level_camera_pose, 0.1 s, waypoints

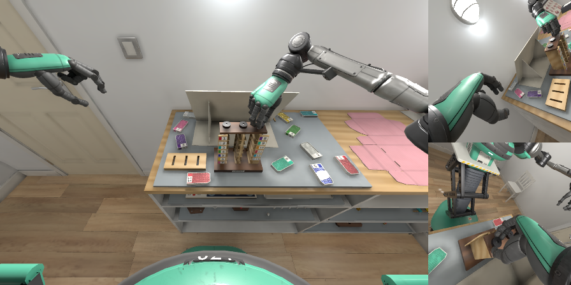R 159 309 376, -2 100 1, -78 -1 -63, 24, tips 15 27 124, 24 66 125, 7 66 125, -10 40 66, -21 39 59. L -341 204 366, 22 94 26, -61 34 -71, 42, tips 15 -18 125, 24 -76 126, 6 -76 125, -10 -40 66, -21 -39 60. Base. Head 0 45. Camera 539, 0 74 67, 100 0 0
R540577344498600501422499437024t500500500i500500500m500500500r500500500l500500500 L415551342522594526439534429042t500500500i500500500m500500500r500500500l500500500 B500500500 E500500

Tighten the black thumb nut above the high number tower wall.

R540577344499600501422499437022t500504500i500502500m500501500r500500499l499500499 L415551341522594526439534429042t500501500m500501500 B500501500 E499500
